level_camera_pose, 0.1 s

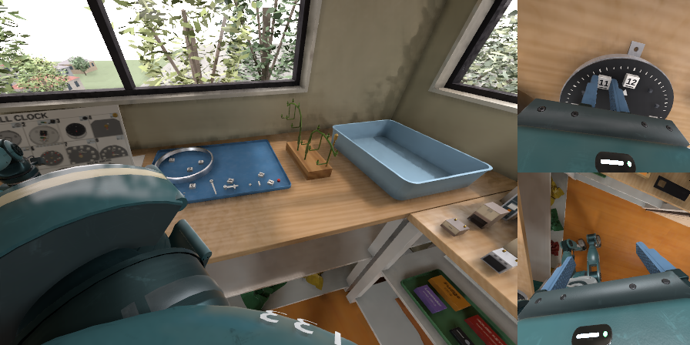R 447 86 -81, 0 100 0, 71 0 -71, 110. L -654 446 380, 0 100 0, 99 0 17, 21. Base. Head 45 38. Camera 490, 0 62 79, 100 0 0
R612521230500600500571500429110 L336612345500600500599500517021 B500500500 E500500

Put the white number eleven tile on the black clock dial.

L336612345500600500598500518036
